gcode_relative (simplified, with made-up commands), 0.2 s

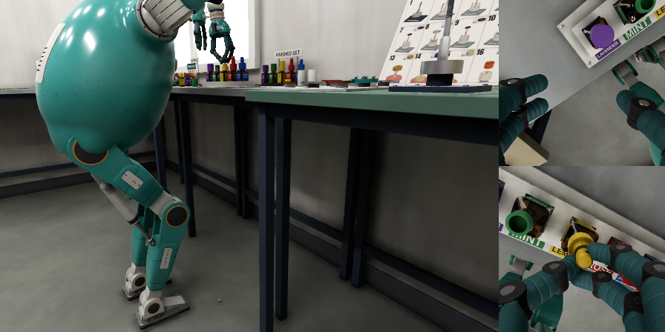R 393 -1 969, 9 -6 -99, 50 -86 10, 0, tips 0 -9 145, 12 12 146, -12 -3 141. L 380 170 1037, 0 0 -100, -64 -77 0, 60, tips 0 40 146, 12 -37 147, -12 -38 147. Base. Camera -270 -1100 883, 56 78 -28, 81 -58 -2

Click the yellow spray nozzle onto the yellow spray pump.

T1 G91 G1 X0.7 Y-1.4 Z0.3 A-0.4 B0.2 C8.4 S0.2
T2 G91 G1 X0.0 Y0.0 Z0.0 A0.0 B0.0 C0.0 S60.2
